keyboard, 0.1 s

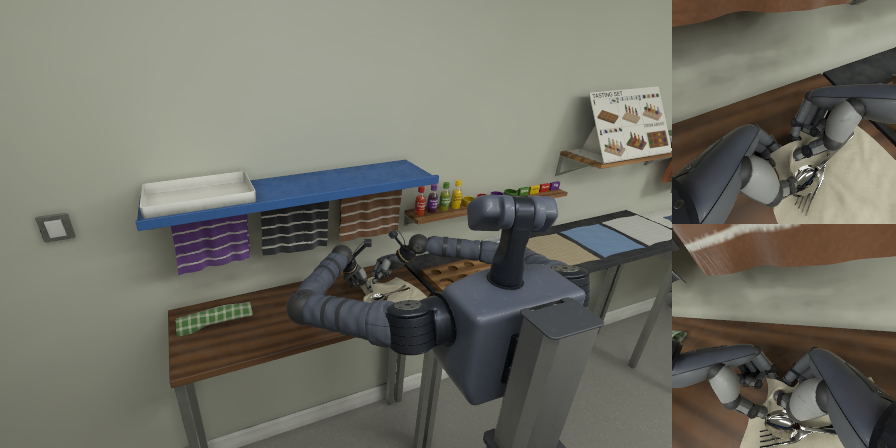R 135 898 1296, -55 68 -49, -38 31 87, 0, tips 15 42 122, 17 53 124, 6 45 63, -10 43 56, -22 42 51. L 116 915 1275, 56 81 -16, 19 -32 -93, 13, tips 15 -27 124, 15 -66 125, 6 -43 74, -10 -40 66, -21 -39 60. Base. Camera 1816, 0 45 89, 100 1 0

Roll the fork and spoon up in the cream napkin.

L> a1 r1 s1 k1 q1
